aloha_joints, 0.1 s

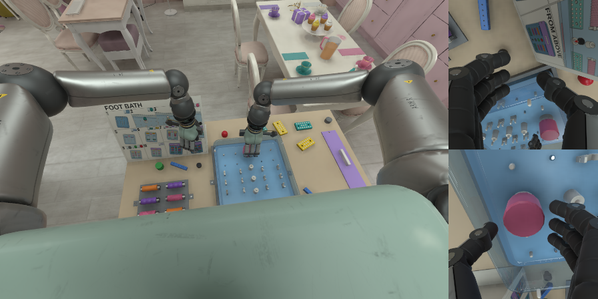R joints 80 35 -108 100 -67 -12 -20, 475 -172 105, 0 1 -100, -99 11 0, 63, tips 0 -41 145, 23 39 147, 0 39 147, -23 39 147. L joints 86 21 -107 94 -72 -6 -44, 499 80 153, 0 0 -100, 89 -46 0, 32, tips 0 26 145, 23 -24 147, 0 -24 146, -23 -24 147. Torso joints 855. Base. Camera 120 -8 782, 46 -6 -89, -12 -99 0
[1.493, 0.361, -1.865, 1.645, -1.256, -0.096, -0.774, 0.25, 0.000, 0.026, 0.145, 0.023, -0.024, 0.147, 0.000, -0.024, 0.146, -0.023, -0.024, 0.147, 1.396, 0.614, -1.893, 1.748, -1.166, -0.210, -0.349, 0.50, 0.000, -0.041, 0.145, 0.023, 0.039, 0.147, 0.000, 0.039, 0.147, -0.023, 0.039, 0.147, 0.855, 0.000, 0.000, 0.000]

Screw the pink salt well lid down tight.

[1.492, 0.361, -1.866, 1.644, -1.255, -0.097, -0.775, 0.25, 0.000, 0.026, 0.145, 0.023, -0.023, 0.147, 0.000, -0.024, 0.146, -0.023, -0.023, 0.147, 1.451, 0.592, -1.976, 1.749, -1.115, -0.171, -0.823, 0.50, 0.000, -0.042, 0.145, 0.023, 0.039, 0.147, 0.000, 0.039, 0.147, -0.023, 0.039, 0.147, 0.856, 0.000, 0.000, 0.000]
